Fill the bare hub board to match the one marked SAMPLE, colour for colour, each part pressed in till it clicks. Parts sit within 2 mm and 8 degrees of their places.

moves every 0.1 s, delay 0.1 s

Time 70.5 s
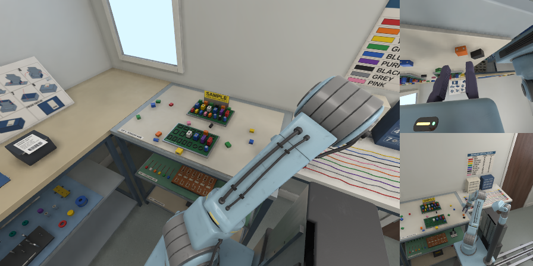C543 R565646359445584500501501400031e557547313 E437543

R496512496
R497514496
R499513498
R500512500
R500510501500500500469
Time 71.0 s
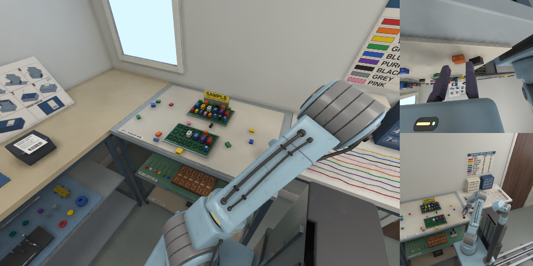C543 R564651358446584499501500400031e559549313 E437543

R500506501
R500502501
R500500501
hold
hold
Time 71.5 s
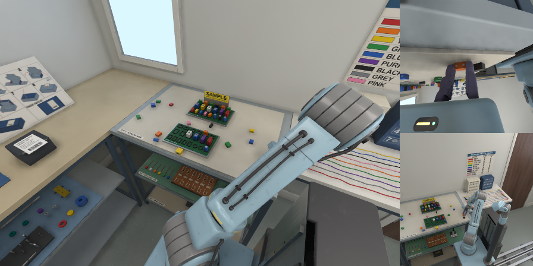C543 R564654358446584499501500400021e560551315 E437543

hold
hold
hold
R500488500
R499477501499500499500
R491474504497501495500
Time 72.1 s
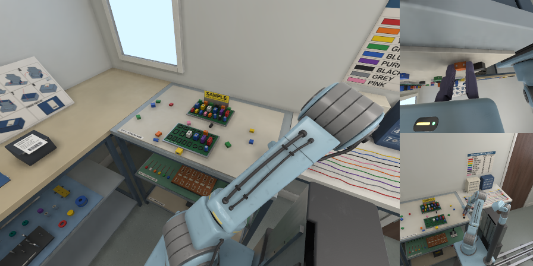C543 R564652358446584499501500400020e559550314 E437543

R481479508495502491500
R469484513492503484500
R460487516490504479500
R457489517489504477500
R459492516491504478500
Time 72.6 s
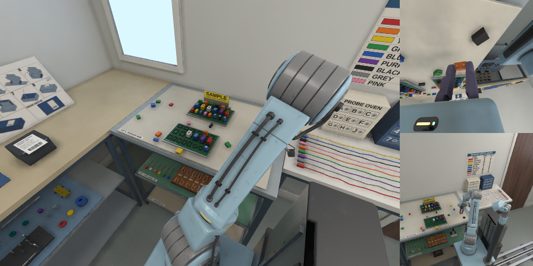C543 R552642364466594491495489401020e539537319 E437543

R460493516492504478500
R460493516492504478500e461493514
R460494516493504478500
R461496516494505477500
R459497516494505477500
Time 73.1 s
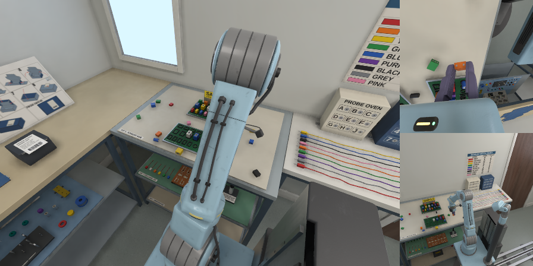C543 R531637372505597477481478404020e515531327 E437543

R457498517495505476500e472509527
R455499518495505474500e477515532
R455501518496504473500e469521537
R452503519497504471500e456526540
R450504519498503470500
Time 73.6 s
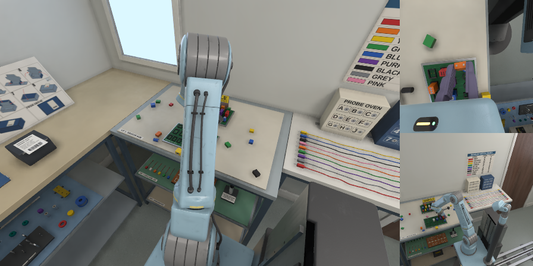C543 R508636382545583467463484408020e498537342 E437543

R454507518498502472500
R465512513498502479500
R478515508499501487500
R491516504499500494500
R499512500
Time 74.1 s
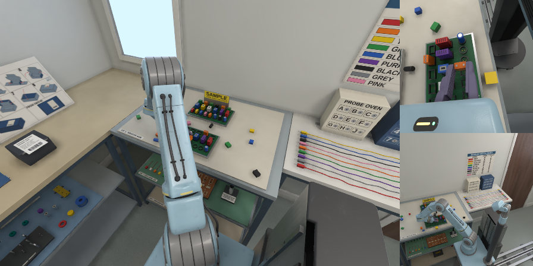C543 R487641390575555463456500410020e474554359 E437543

R501507500
hold
R500500500
hold
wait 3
R500503500501500500500
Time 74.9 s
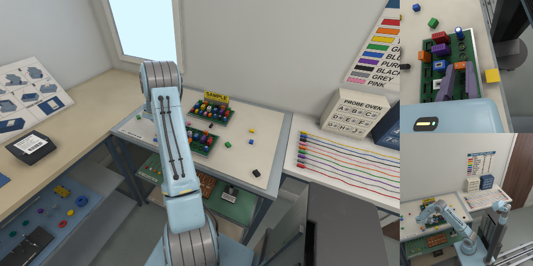C543 R487644391576554463456500410020e473556361 E437543

R499506500501499500500
R499507500
R500507500
R500507500
R500506500
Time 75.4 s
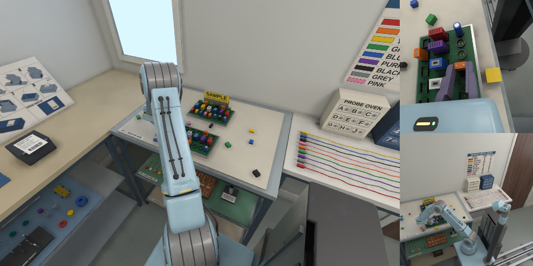C543 R487647391576554464457501410020e472558362 E437543

R500508500
R501509500
Re504505504
hold
hold
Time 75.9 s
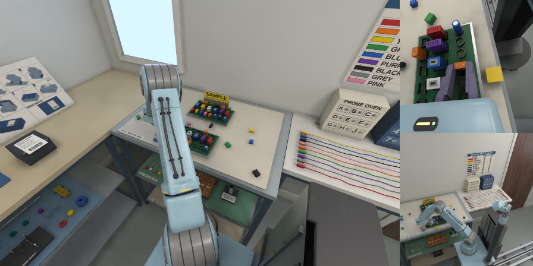C543 R486648391577553464457502410020e472559363 E437543

hold
R500505500
R500501500499499502510
R500501500499499501506
R501499500500500501500
hold
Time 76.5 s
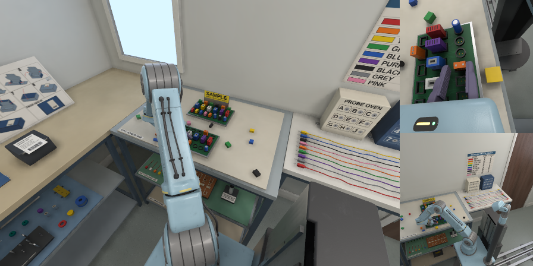C543 R486648391576554464457500409027e472559363 E437543

hold
hold
R500497499
R499491498
R499479498
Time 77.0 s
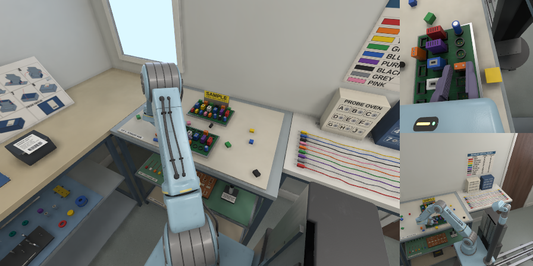C543 R487647390576555464457500410027e473558362 E437543

R499470499499500501500
R496477502496499506500
R491489506491497512500
R483498511484492523500
R477501515480488533500e523504509
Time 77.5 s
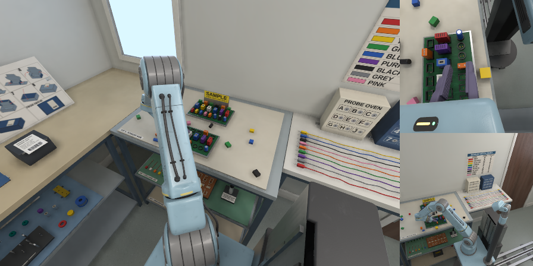C543 R483637392570560461461486409027e474552357 E437543

R473502518479485540500
R473504518481483543500
R470505518485480545500
R472506518489479545500
R471507518494478546500
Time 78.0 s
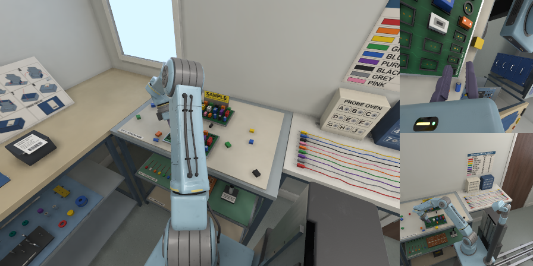C543 R468639401527583452520446418027e487556363 E437543

R472508518498478546500e537522515
R472509518502477545500e538526516
R475509517505480540500
R480509513506485531500
R488509509505491521500
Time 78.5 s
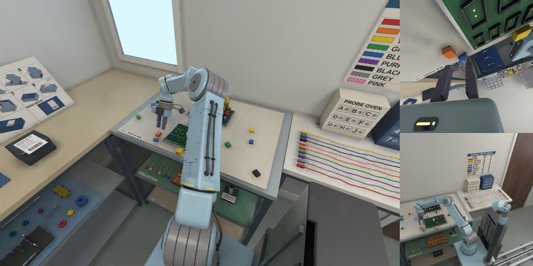C543 R454644410479586453579487441027e505568371 E437543

R493506504503496511500
hold
hold
hold
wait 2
R500510500
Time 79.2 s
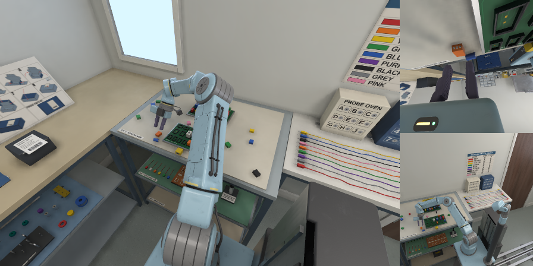C543 R452646412470584454583500445027e510572373 E437543

R500520500500499500500
R500522500
R500517500500500500473
R499508500
R499503501
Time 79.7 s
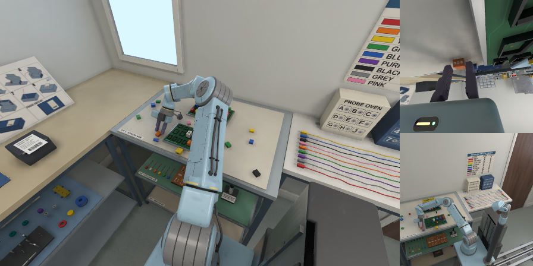C543 R452654412470584454584500446024e510576375 E437543

hold
hold
R500488500
R501477500501500499500
R505477500506500497500
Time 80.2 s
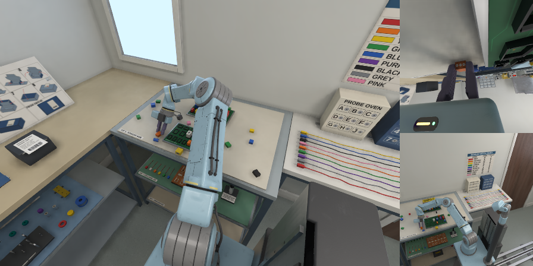C543 R451653412470584454584500445018e510576375 E437543

R510485502513499494500
R519489504523499489500
R527488506533499483500
R531489507538498480500e490446457
R530491508538498480500
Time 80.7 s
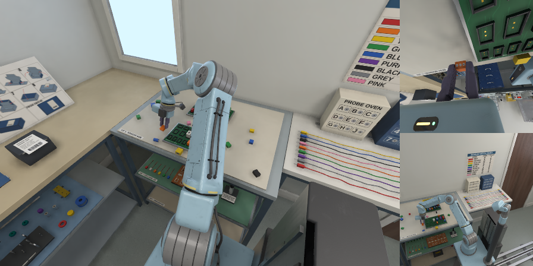C543 R460644414486598484585504447018e509557362 E437543

R526493507532498483500
R519495504524498486500
R516497504519499488500
R516497504519499489500
R515497504518499489500
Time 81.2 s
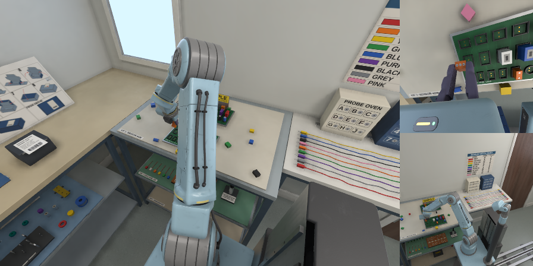C543 R472641417514592536588505453018e497539346 E437543

R514499504517500490500
R512499503515500490500
R512499503514500490500
R513499503515500491500e485503501
R513500503515500491500
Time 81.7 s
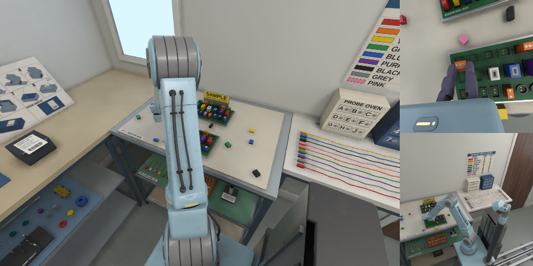C543 R480639418529574561589502455018e485537342 E437543

R511502503514499491500
R509506503511499493500
R505510502507500496500
R501510500
R500506500
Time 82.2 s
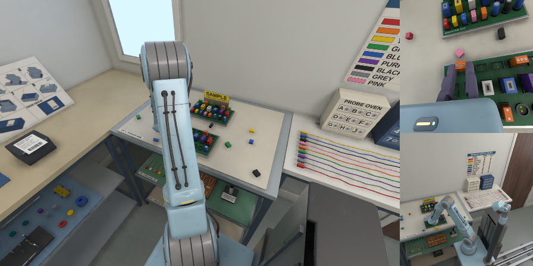C543 R485641419537555575590500456018e480541346 E437543

R500502500
hold
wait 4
R500503499499500499500
R500506498
R500506499499499499500
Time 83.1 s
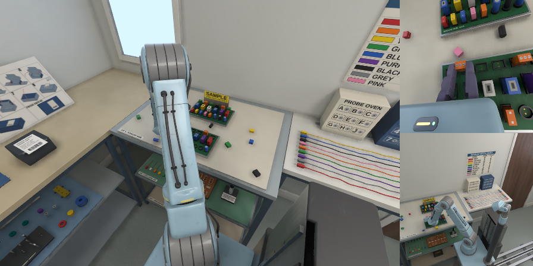C543 R485643419537555575590500456018e479542348 E437543

R501506499
R501506500
R500507500
R500508500
R500508500
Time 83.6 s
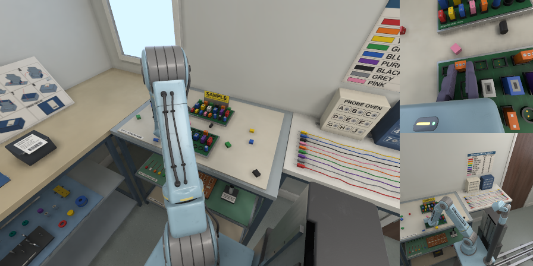C543 R485647419537555575590499457018e479544350 E437543

R500509500
hold
hold
R500504500
R501501500498500500510
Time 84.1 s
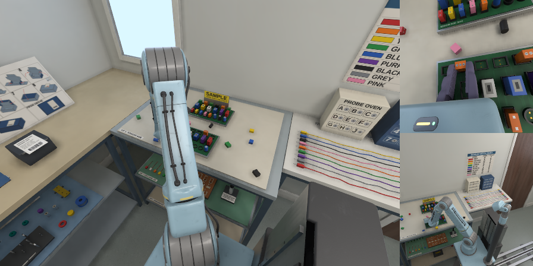C543 R485647419537554576590499457018e478545351 E437543

R501501500498500500506
hold
R500499500
hold
hold
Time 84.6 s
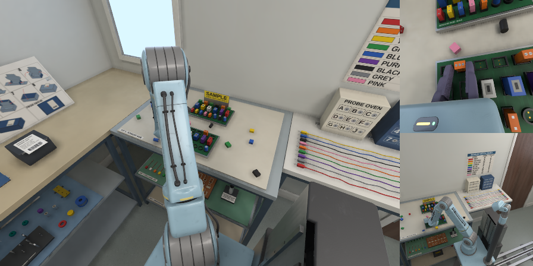C543 R485647419537555575590498457025e479544351 E437543

hold
R501496499
R502491499
R502479499
R500471500500501501500
R493475502501503507500
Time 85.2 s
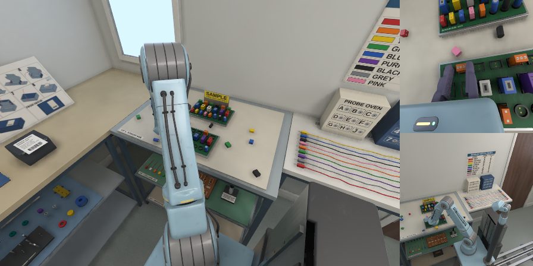C543 R486641419537555575590499456025e480541347 E437543

R484489506503506515503
R470498511504512527500
R458501514505517537500e509504508
R450502516504522544500
R449503517502525546500
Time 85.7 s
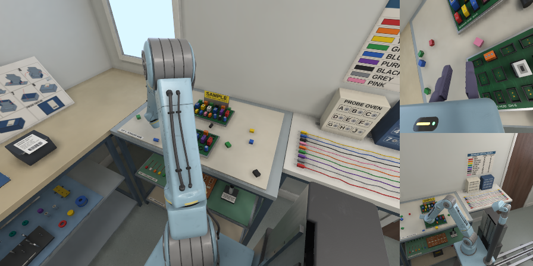C543 R471637424525564572570540440028e483538344 E437543

R448504517500526545500
R449505517498527544500
R449506517495528543500e506521524
R448507517493529542500e506525527
R449508517490530541500e503528528
